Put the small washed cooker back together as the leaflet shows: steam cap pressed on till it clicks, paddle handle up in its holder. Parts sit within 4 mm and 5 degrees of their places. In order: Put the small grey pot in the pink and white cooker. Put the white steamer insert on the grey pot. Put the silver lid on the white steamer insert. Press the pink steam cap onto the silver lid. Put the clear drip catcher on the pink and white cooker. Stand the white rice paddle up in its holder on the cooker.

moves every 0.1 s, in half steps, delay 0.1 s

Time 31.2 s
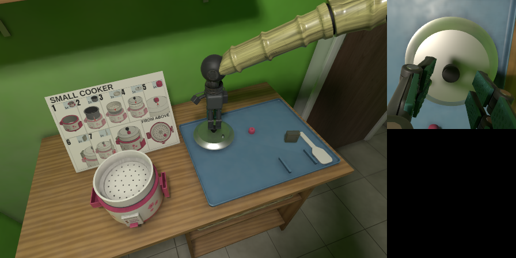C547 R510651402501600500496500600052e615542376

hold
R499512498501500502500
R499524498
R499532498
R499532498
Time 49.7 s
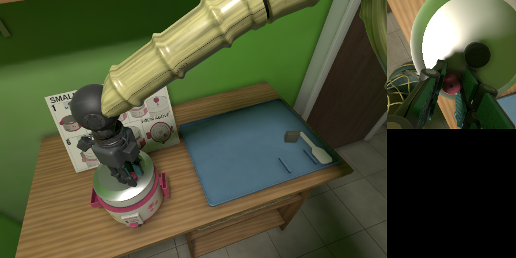C547 R450622324500600499534501594023e558514341

R500518500500500500500
R500520500
R500516500
R500512500
R500506500
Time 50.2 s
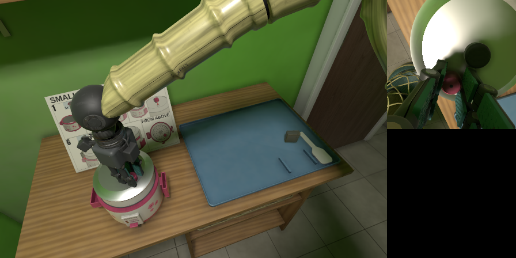C547 R450622324500600500534500594023e558514341

R500500500
R500496500
hold
R500496500
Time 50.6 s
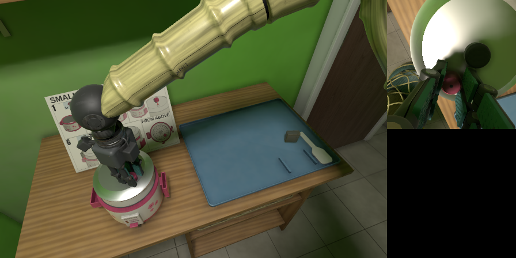C547 R450621324500600499534501594023e558514341

hold
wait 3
R500502500
hold
hold
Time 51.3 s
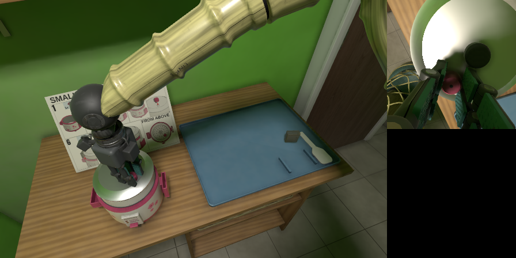C547 R450622324500600499534501594023e558514341

R501500497
hold
hold
R500500500500500500515
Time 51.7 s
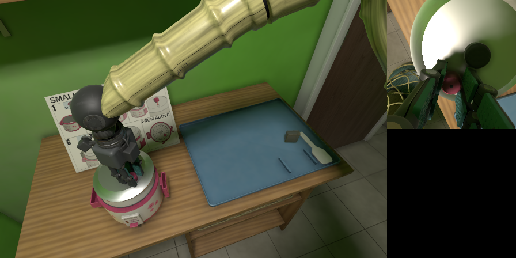C547 R450622324500600500534500594023e558514341

hold
hold
hold
hold
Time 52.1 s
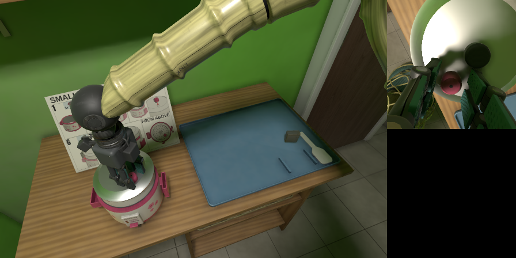C547 R450622324500600500534500594039e558514341

hold
R500492500
R500480500
R501466502
R506458503500498500533
R525468509502490499500
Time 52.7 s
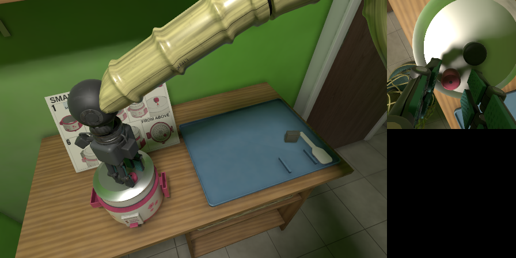C547 R450616324500600500534500594039e561512341

R548486518501480497500e543490513
R569506529501472497500
R586520539503468496500
R592526542503464496500
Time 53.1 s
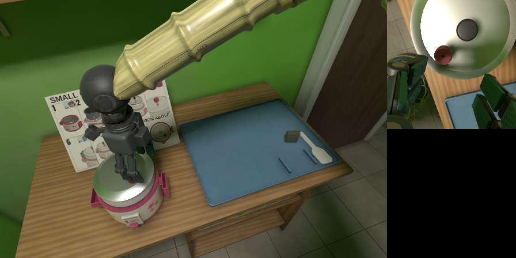C547 R462615329501600501518499598072e574512347

R594528541502464495500
R594528541503464494500
R594528541504464495500
R594528541504464495500e581514530
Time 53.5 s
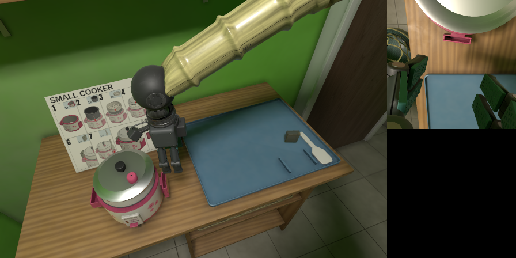C547 R483621338503600504490496599072e592515356

R594528541502464495500e580516528
R591526540502464495500e582522527
R591528540503464494500
R594528541503464494500
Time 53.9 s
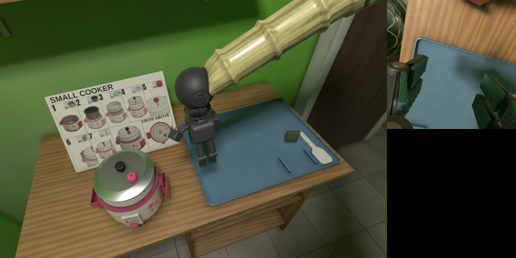C547 R503627348505600507462495593072e611520362

R591526540504464495500
R591526540503464496500
R588526539502466495500
R586526539503466494500
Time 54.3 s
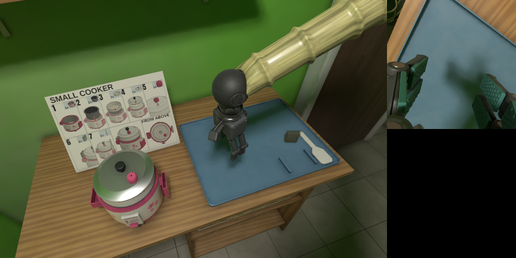C547 R524633357505599510438495579072e632527365

R586524539504466495500
R587524538504468495500
R587524538504468495500
R586524539503466496500
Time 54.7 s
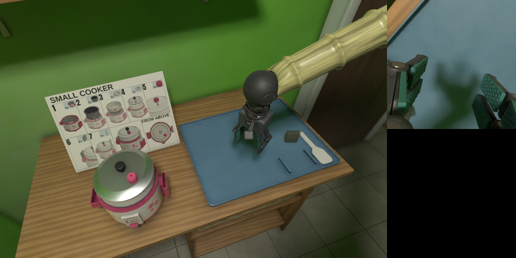C547 R543639365504599514420495560072e654536365

R586524539503466494500
R586524539503466494500
R584526540504468495500
R586524539504468495500
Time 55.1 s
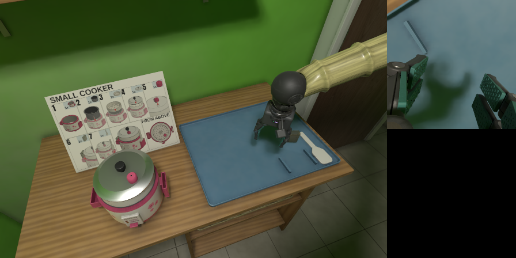C547 R562644374503598517407496537072e676549360

R587524538504466495500
R583524538504468495500e597586461
R575522535502472495500
R557516527502478495500
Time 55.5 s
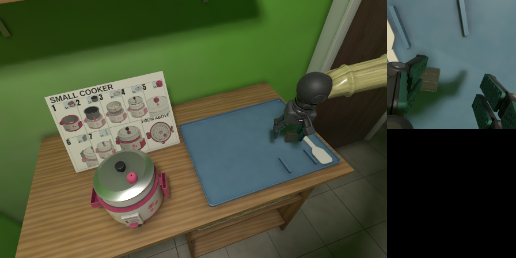C547 R580650382501598520401498513072e698567351

R535508515503486496500
R514502506
R504500503
hold
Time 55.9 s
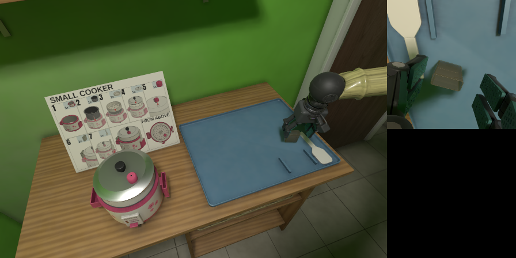C547 R587652385500598521400499504072e703573348

hold
R500506500
R502514499500498500500
R503524501
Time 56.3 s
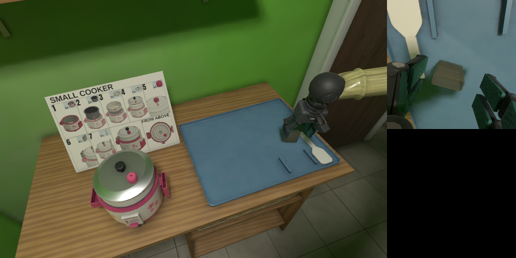C547 R587653385501598521400500504072e703573349

R503528501
R501526502502500499500
R498522501
R498516501
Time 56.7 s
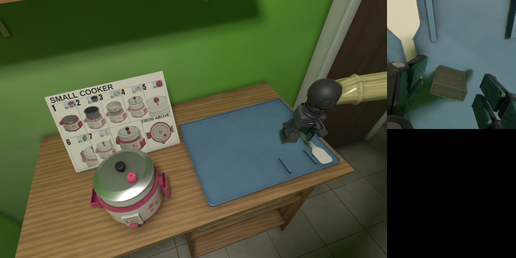C547 R588659386501598521400500503072e702574350

R500510500
hold
hold
hold
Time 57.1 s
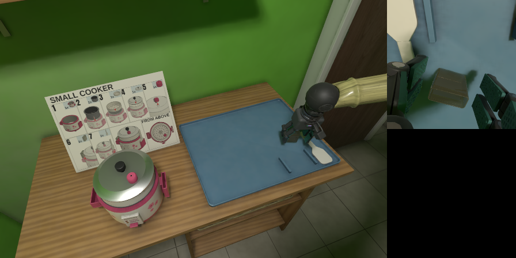C547 R588661386501598521400500503072e702574350

hold
hold
R497498499
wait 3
R499500498500500500460
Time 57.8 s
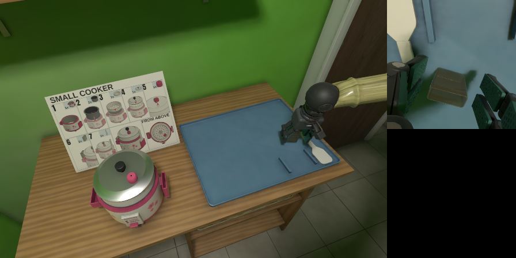C547 R588660386501598521400500503072e701574350

R499500498500500500460
R499500498500500500460
R500500500500500500460
R500500500500500500490
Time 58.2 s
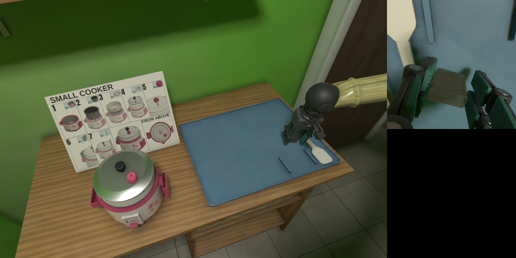C547 R588661386501598521400500503048e701574350

R500500500500500500490
R499500498500500500490
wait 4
R498486501
R496472500
R478460493504502495500
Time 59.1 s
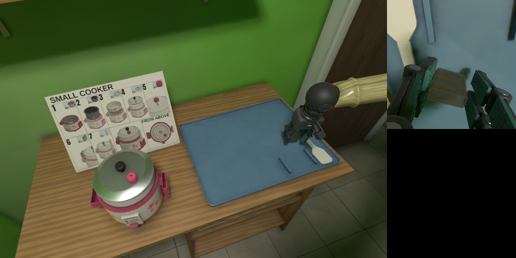C547 R588659386500598521400500503048e702573350

R457454491510506493500e443432530
R435454489512510489500e413418545
R424460484514510488500e391410550
R418464482517510489500e375406545
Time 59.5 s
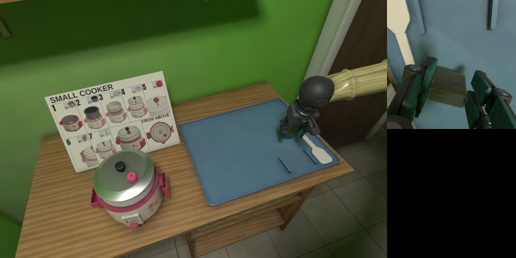C547 R577649384508596528401506509048e684556358

R418464482519510488500e365408539
R419462484519510488500
R415460484518512486500
R414460482518512486500
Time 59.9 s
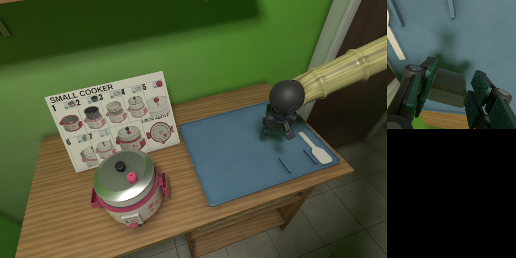C547 R559641380520589540403513518048e652536365

R409458482519512488500
R407456478520512487500e346444495
R406456479519512485500
R404456480519512485500
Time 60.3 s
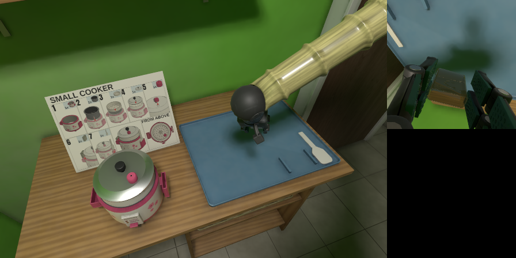C547 R539632376533580550407520530048e618523364

R404458480519514485500
R406460479519514488500
R405462478516514492500
R407464477511516494500
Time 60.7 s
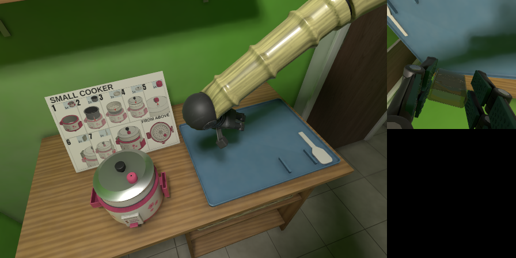C547 R518623371546569556413524543048e587517356

R406470475506518499500
R402476472505520504500e406500463
R401482471500522509500e416504465
R402484468496522513500
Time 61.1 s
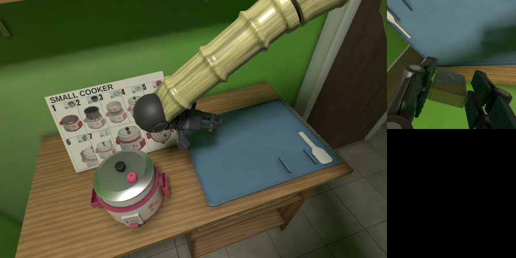C547 R497617365554567551420521556048e566517348

R402486468494524519500
R403488470492526520500
R400490469492526520500
R399490467492524520500
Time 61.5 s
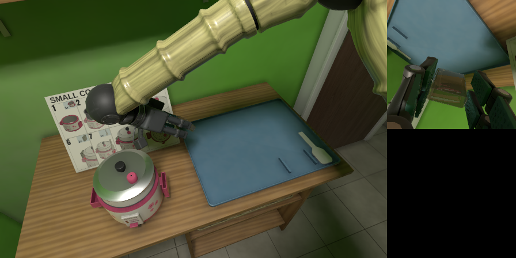C547 R475614358554576537430515570048e552522345

R399488467492524520500
R400488469493526522500
R400490469493526522500
R400490469491526521500
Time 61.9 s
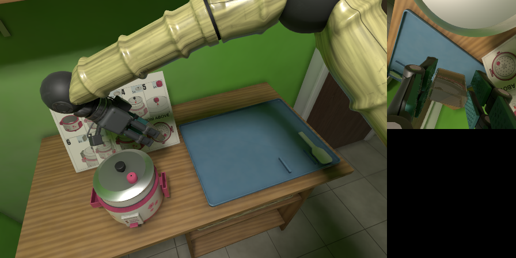C547 R452611350547585522444510582048e539530341

R400488469491526521500
R400488469493526522500
R399490467493526522500
R402494468492524520500
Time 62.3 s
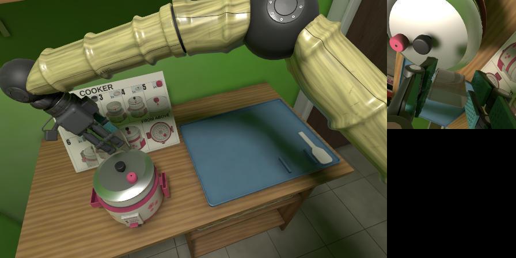C547 R430608343537592508459508591048e526539336

R412502469494522519500e448534466
R425514469498520517500
R444530471501518515500
R463548472502514512500
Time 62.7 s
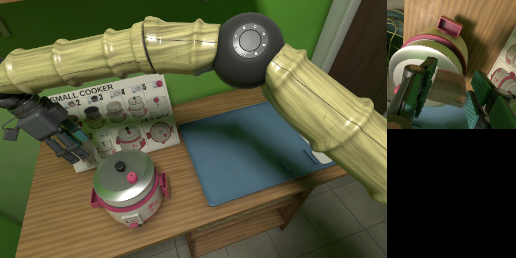C547 R411610335526596499474508596048e516546329

R479566473504510507500
R492578472505506506500
R501584472507504505500e504526525
R508578476506504503500e501528524
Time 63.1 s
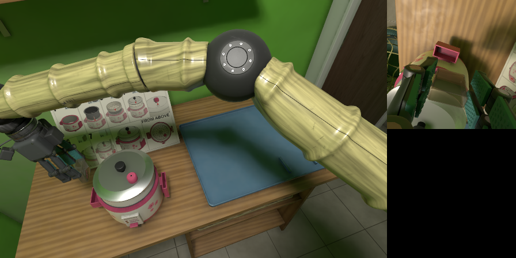C547 R407625329521598501480503598048e514551331

R507558483505502502500e499518512
R503536489e497510504
R502514495
R502502499
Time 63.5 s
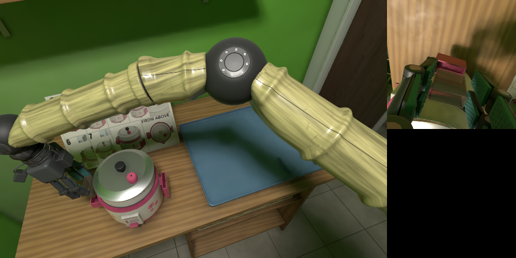C547 R408637325520598504481500598048e514554332

hold
hold
hold
R502500499
R502502499
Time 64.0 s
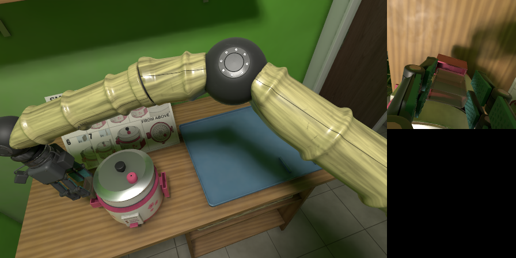C547 R408637325520598504481500598048e514554332

R502506499
R502510499
R502514499
R502516499
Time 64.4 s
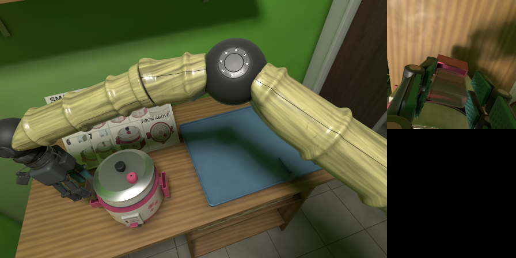C547 R409639325520598504481500598048e514554333

R501516497
R499512498500502500500
R500508500
hold
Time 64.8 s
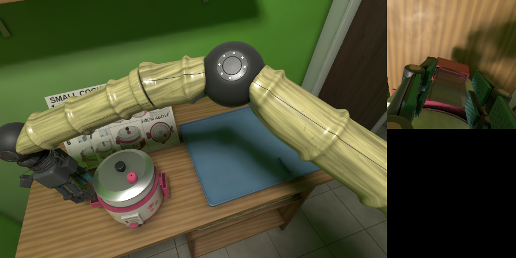C547 R409642325520598504482500598048e514556333

hold
hold
R499514498
R501526497
R502524499
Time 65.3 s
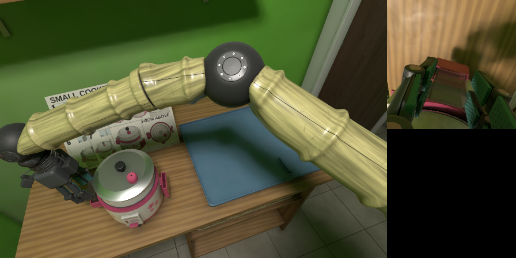C547 R409644325520598504482500598048e513557333

R501512502
R500504500
hold
R500502500
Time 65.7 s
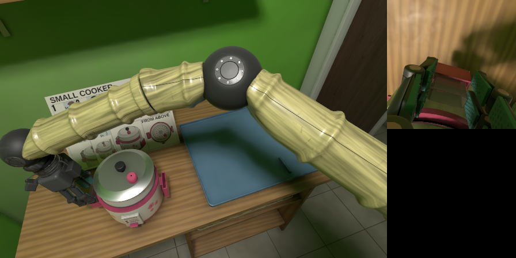C547 R409646325520598504482500598048e513558333

hold
R500502500500500500517
hold
hold
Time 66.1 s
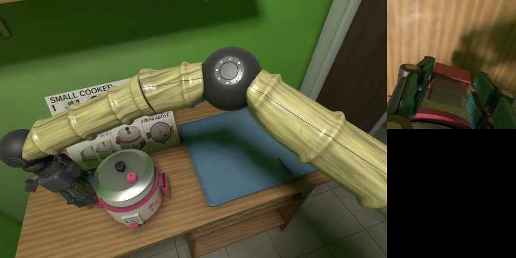C547 R409647325521598504482500598066e513558333

hold
hold
hold
R500490500
R500480500
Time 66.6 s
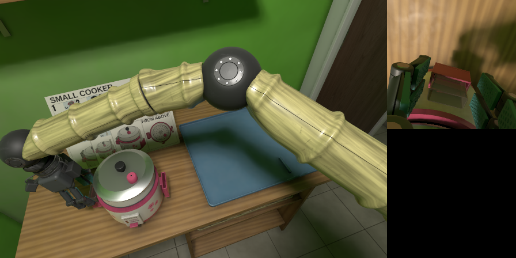C547 R409646325520598504482500598066e513558333

R500464500
R501448502500500500476
R503432510498502496500
R509420518496504493500
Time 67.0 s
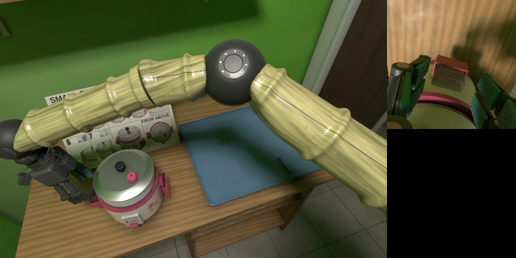C547 R409635326521598503483500598052e514554333

R514412527494506489500
R519406533494508488500e506476490
R529416534494512488500
R543432534494514488500
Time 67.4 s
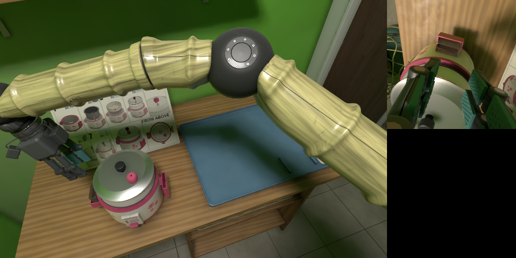C547 R413616332529596498489506599042e517548332

R559452535493516490500
R572472534492520493500
R588490535492524493500
R597504535492526493500
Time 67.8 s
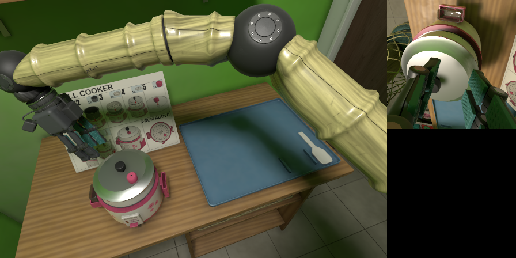C547 R429609340533594488504512599042e530542342

R599514534493526495500e592474563
R601514533491528496500
R603512532491528496500
R603514532493526495500
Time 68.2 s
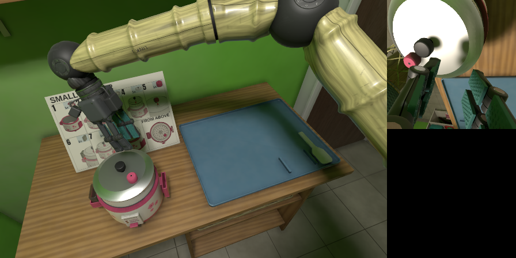C547 R451611347532592476525517596042e551537356

R603516532493528495500
R601514533491528496500
R601512533491526496500
R604514534493528495500
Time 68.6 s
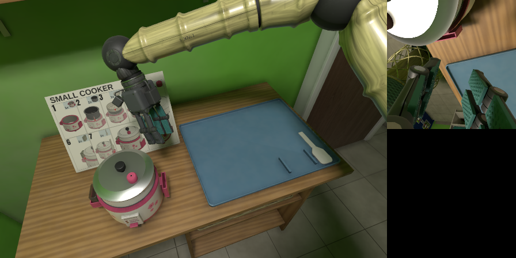C547 R473614354528589465544521587042e574536366

R603516532493528495500
R603514532491528496500
R602514535491526496500
R602514535493526495500e607502514
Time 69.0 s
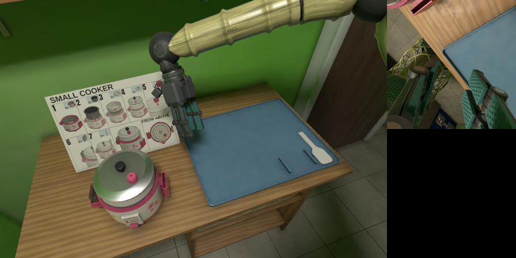C547 R495617362522586454561524575042e598536372

R600514531494526497500
R600512531494528497500
R601514533493528495500
R599514534491526496500
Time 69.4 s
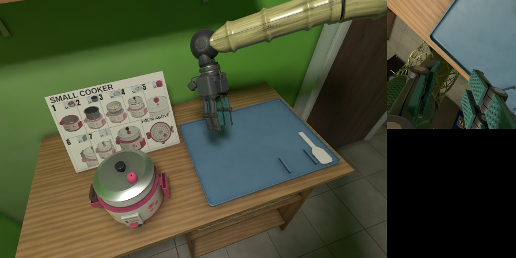C547 R518621369514583446576526559042e622538374

R598516532493524495500
R599518529495522496500
R595522527499520494500
R594526525502518495500
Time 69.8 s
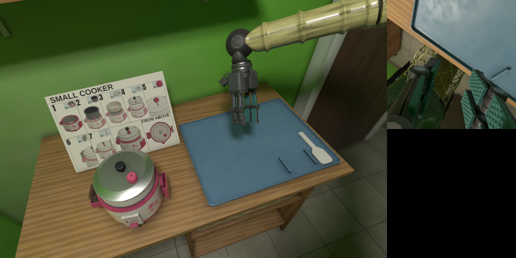C547 R539625376506581441586526543042e645543372

R591532522503514494500
R589536519505510493500
R585542516510506493500
R584544515512504494500
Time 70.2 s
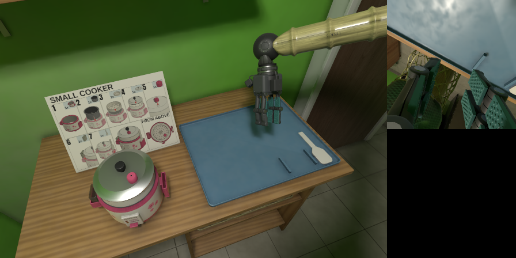C547 R559633380504583444591521536042e662548367

R586546514514504493500
R584546515513504491500
R582548514513504491500
R583548513513502491500
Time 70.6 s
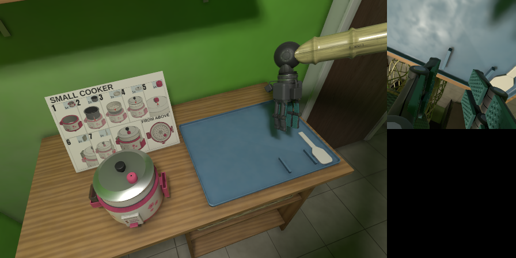C547 R578643384506587452593512534042e677554362

R584546515514502493500
R583546513514504493500
R580544515514504493500
R574542513511502492500e555546471
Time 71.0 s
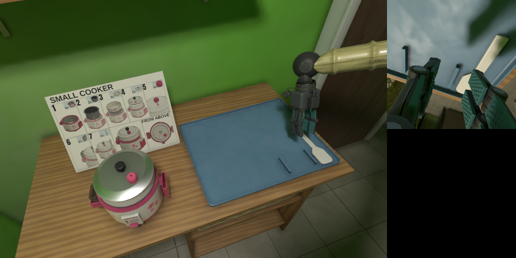C547 R597654387509591460595505532042e692562355

R557532509510502493500
R535518506
R515506503
hold
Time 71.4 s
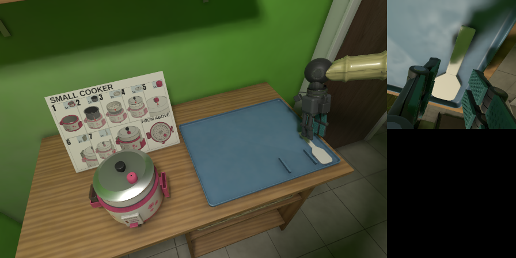C547 R606659388511593464595501531042e699569351

hold
R497498499502500499500
hold
R500502500
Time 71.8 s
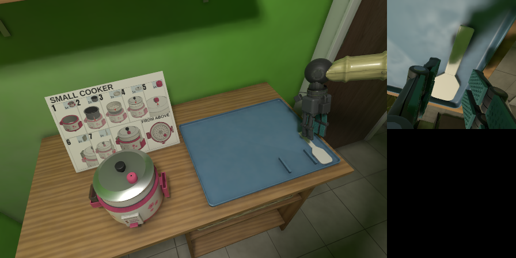C547 R606659388511593465595500531042e698569351

R497512499
R497522499
R499528498501500497500
R500530496
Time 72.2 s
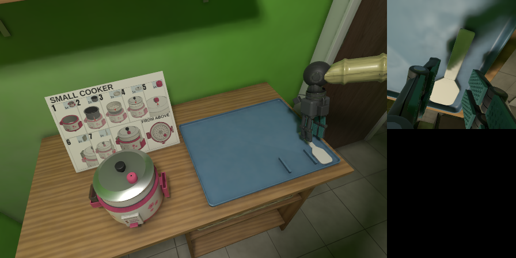C547 R605663388512593465595500531042e697568353

R500524496
R500514496
hold
R499502498
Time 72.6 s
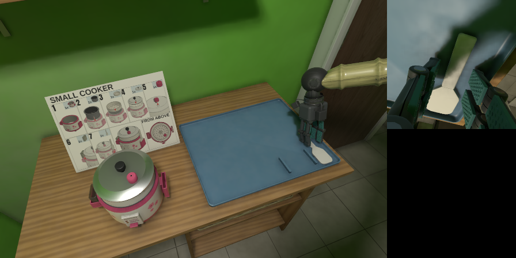C547 R605667388512593465595499531042e696569353

hold
hold
R499498498500500500460
R499498498500500500460
R499498498500500500465
